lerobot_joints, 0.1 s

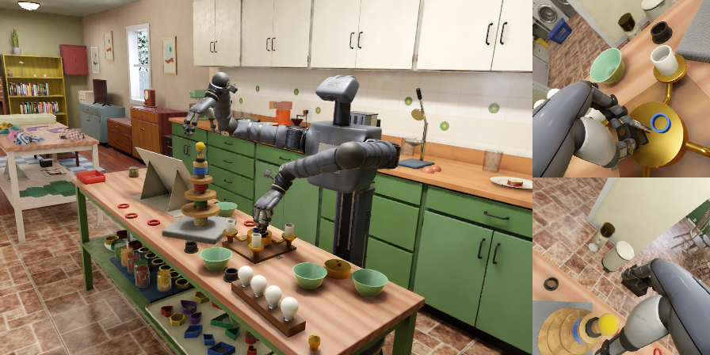R joints 99 58 -54 97 -104 104 -146, 530 -333 430, 0 0 -100, 100 -2 0, 96, tips 15 -12 123, 21 106 124, 4 106 125, -13 107 122, -28 104 102. L joints 99 10 -112 113 52 -76 107, 464 -48 103, 0 0 -100, -99 11 0, 17, tips 15 -29 124, 23 -61 126, 6 -62 125, -10 -43 55, -22 -42 50. Torso joints 630. Base. Camera 1496 921 663, -71 -66 -26, -69 73 3
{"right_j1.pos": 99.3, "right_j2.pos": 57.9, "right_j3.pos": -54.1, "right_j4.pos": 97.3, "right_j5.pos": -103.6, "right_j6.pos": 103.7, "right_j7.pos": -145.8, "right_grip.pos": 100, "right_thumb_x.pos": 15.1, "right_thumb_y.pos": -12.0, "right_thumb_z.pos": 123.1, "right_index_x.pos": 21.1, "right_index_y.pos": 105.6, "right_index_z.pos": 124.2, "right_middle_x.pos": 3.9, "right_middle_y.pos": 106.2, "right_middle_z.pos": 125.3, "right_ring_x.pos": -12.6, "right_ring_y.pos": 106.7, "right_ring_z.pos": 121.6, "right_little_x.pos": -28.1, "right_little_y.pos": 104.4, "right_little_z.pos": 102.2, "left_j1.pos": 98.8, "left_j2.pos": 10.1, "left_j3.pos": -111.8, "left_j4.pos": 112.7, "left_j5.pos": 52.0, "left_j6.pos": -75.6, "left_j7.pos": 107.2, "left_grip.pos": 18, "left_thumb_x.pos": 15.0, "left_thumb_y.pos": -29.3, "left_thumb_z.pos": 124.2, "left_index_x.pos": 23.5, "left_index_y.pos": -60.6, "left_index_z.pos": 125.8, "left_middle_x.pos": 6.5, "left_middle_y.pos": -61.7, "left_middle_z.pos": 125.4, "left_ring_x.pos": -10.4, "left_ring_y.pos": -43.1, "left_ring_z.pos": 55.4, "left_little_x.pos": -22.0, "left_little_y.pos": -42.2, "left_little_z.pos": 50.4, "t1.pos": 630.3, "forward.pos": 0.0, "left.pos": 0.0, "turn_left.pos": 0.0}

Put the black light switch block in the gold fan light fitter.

{"right_j1.pos": 99.3, "right_j2.pos": 57.9, "right_j3.pos": -54.1, "right_j4.pos": 97.3, "right_j5.pos": -103.7, "right_j6.pos": 103.7, "right_j7.pos": -145.8, "right_grip.pos": 100, "right_thumb_x.pos": 15.1, "right_thumb_y.pos": -11.9, "right_thumb_z.pos": 123.1, "right_index_x.pos": 21.1, "right_index_y.pos": 105.6, "right_index_z.pos": 124.2, "right_middle_x.pos": 3.9, "right_middle_y.pos": 106.2, "right_middle_z.pos": 125.3, "right_ring_x.pos": -12.6, "right_ring_y.pos": 106.7, "right_ring_z.pos": 121.6, "right_little_x.pos": -28.1, "right_little_y.pos": 104.3, "right_little_z.pos": 102.2, "left_j1.pos": 98.2, "left_j2.pos": 9.9, "left_j3.pos": -112.2, "left_j4.pos": 112.4, "left_j5.pos": 51.2, "left_j6.pos": -75.5, "left_j7.pos": 107.5, "left_grip.pos": 2, "left_thumb_x.pos": 16.9, "left_thumb_y.pos": -47.1, "left_thumb_z.pos": 118.6, "left_index_x.pos": 22.1, "left_index_y.pos": -50.7, "left_index_z.pos": 122.9, "left_middle_x.pos": 6.0, "left_middle_y.pos": -54.0, "left_middle_z.pos": 122.3, "left_ring_x.pos": -10.7, "left_ring_y.pos": -43.4, "left_ring_z.pos": 55.3, "left_little_x.pos": -21.6, "left_little_y.pos": -42.1, "left_little_z.pos": 50.4, "t1.pos": 630.3, "forward.pos": 0.0, "left.pos": 0.0, "turn_left.pos": 0.0}
